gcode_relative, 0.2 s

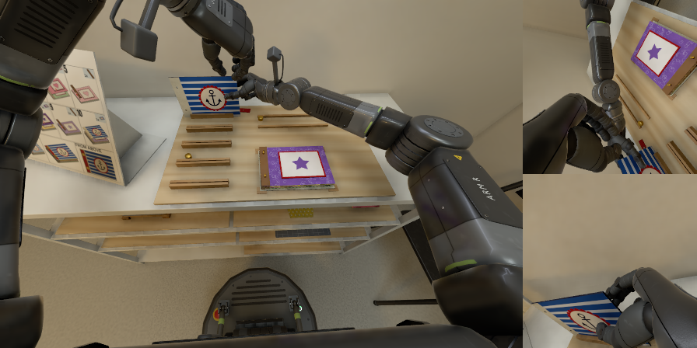R 681 69 958, 1 94 -34, 100 -1 0, 25, tips 15 27 124, 23 67 126, 7 67 125, -10 40 66, -21 39 59. L 519 40 1095, 55 15 -82, -3 99 16, 10, tips 15 -35 124, 21 -59 126, 4 -59 125, -12 -60 122, -28 -62 109. Base. Head -3 47. Camera 144 -4 1269, 57 -4 -82, -5 -100 1

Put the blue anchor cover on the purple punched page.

T1 G91 G1 X0.0 Y0.0 Z0.0 A0.0 B0.0 C0.0 S16.2
T1 M100 (thumb) -0.1 5.2 0.0
T1 M100 (index) 0.0 -6.0 0.0
T1 M100 (middle) 0.0 -5.0 0.0
T2 G91 G1 X0.0 Y0.0 Z0.0 A0.0 B0.0 C0.0 S9.7
